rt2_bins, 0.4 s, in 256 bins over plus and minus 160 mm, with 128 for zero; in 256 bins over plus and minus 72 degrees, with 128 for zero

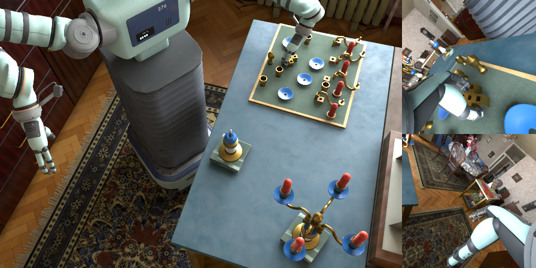R 365 -468 393, 0 0 -100, 91 -42 0, 81, tips 13 -10 103, 18 89 104, 3 90 105. L 291 461 31, 0 0 -100, -33 94 -1, 44, tips 13 -11 105, 20 -67 105, 5 -67 105. Base. Camera 986 -366 1258, -44 24 -87, 57 82 -6

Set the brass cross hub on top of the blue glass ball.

0 128 128 128 128 128 128 0 128 128 128 128 128 128 128 128 128 128 128 128 128 128 128 155 128 125 128 128 132 128 128 132 128 128 128 128
